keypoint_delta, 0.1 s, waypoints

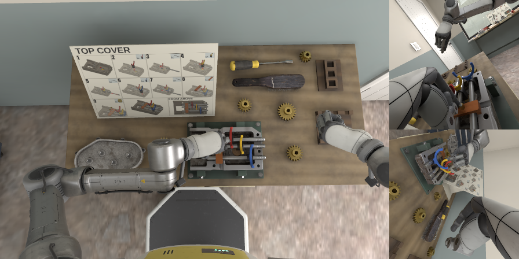R 386 857 189, 16 68 72, -98 2 20, 6, tips 16 35 134, 17 67 136, 7 47 80, -11 44 71. L 74 961 114, 33 94 7, -89 33 -31, 0, tips 22 -48 87, 19 -51 134, 6 -47 80, -11 -43 72. Base. Camera 1051, -1 98 18, 100 1 0

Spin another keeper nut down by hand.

R499501499504497501496497502t500500500i499500500m500500500r500500500 L500500483t500500501i500500500m500500501r500500500 B500500500
